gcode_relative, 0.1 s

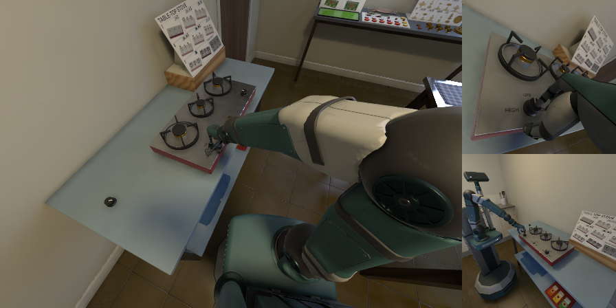R 384 300 116, -1 6 -100, 80 60 2, 23, tips 15 20 124, 15 72 125, 7 44 74. Base. Camera 8 182 658, 54 8 -84, 14 -99 0

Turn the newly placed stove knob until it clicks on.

G91 G1 X1.3 Y1.4 Z4.3 A0.0 B0.0 C0.0 S24.3
